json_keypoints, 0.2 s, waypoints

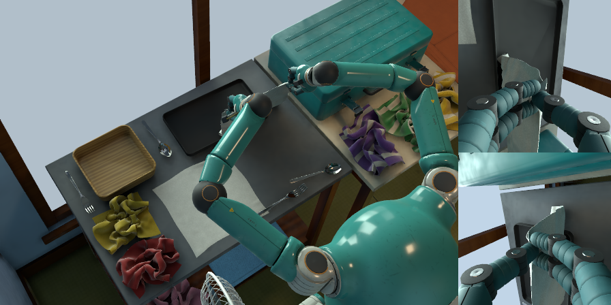R 669 -130 981, 59 0 -81, -81 2 -59, 0, tips 0 -4 145, 12 4 147, -12 4 147. L 672 103 982, 59 -1 -81, 81 -1 59, 0, tips 0 6 145, 12 -2 147, -12 -2 147. Base. Camera -211 707 2466, 43 -29 -85, -53 -85 2
{"right": {"points": [598.7, -130.3, 1077.8, 677.5, -130.0, 986.8, 661.3, -129.7, 975.0], "thumb": [0.0, -4.2, 144.8], "index": [11.5, 4.1, 147.1], "middle": [-11.5, 4.1, 147.3]}, "left": {"points": [601.7, 103.6, 1079.6, 680.3, 102.5, 988.4, 664.1, 102.8, 976.6], "thumb": [0.0, 5.8, 145.3], "index": [11.5, -2.3, 146.8], "middle": [-11.5, -2.4, 146.8]}, "base": [0.0, 0.0, 0.000]}

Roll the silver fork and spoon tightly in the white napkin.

{"right": {"points": [581.5, -129.6, 1057.9, 654.6, -129.5, 962.3, 637.8, -129.3, 951.5], "thumb": [0.0, 20.8, 129.2], "index": [11.5, -18.2, 134.7], "middle": [-11.5, -18.2, 134.7]}, "left": {"points": [584.2, 104.4, 1060.4, 657.5, 103.4, 964.8, 640.7, 103.7, 954.0], "thumb": [0.0, -20.4, 129.0], "index": [11.5, 18.8, 134.6], "middle": [-11.5, 19.2, 134.5]}, "base": [0.1, 0.0, 0.000]}
